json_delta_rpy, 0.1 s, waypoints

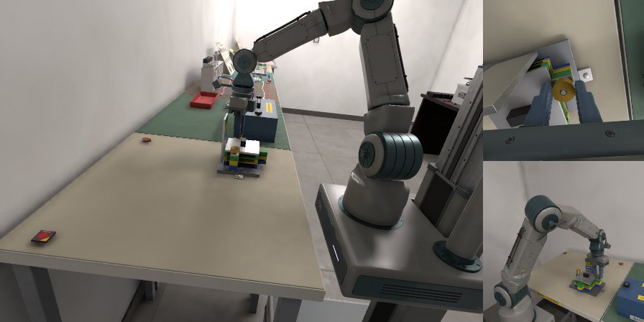R 441 -228 82, 0 1 -100, -20 -98 -1, 27. Camera 403 645 393, 2 -90 -43, -99 -7 10

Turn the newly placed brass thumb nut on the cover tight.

{"arm": {"position": {"x": -0.2, "y": 0.0, "z": 0.5}, "rotation": {"roll": 0.0, "pitch": 0.0, "yaw": -33.1}, "grip": 0.31}}
